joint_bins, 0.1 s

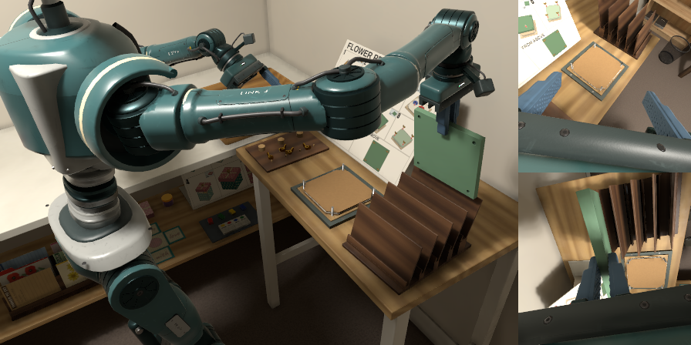R joints 100 53 -100 64 -86 83 106, 582 -431 302, 16 -1 -99, -98 9 -16, 12. L joints 52 36 -58 112 -108 55 -10, 460 -8 259, 25 -75 -61, -95 -31 -1, 110. Torso joints 488. Base. Camera -162 -832 793, 46 66 -60, 78 -62 -9

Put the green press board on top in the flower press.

128 128 128 128 128 128 128 0 128 128 128 128 128 128 128 255 128 128 128 128
